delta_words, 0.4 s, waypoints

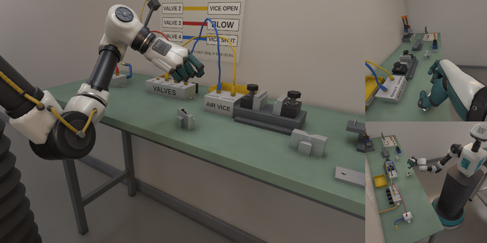R 23 167 682, 48 76 44, 71 -5 -70, 32, tips 16 14 108, 16 80 109, 6 43 74, -10 40 66, -22 39 59. Base. Camera 1181, 0 41 91, 100 0 0

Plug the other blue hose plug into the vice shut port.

R left 2 up 2 near 4 tipaway 0 open 1t501500501i500501500m500500500r500500500l500500500 B500500500
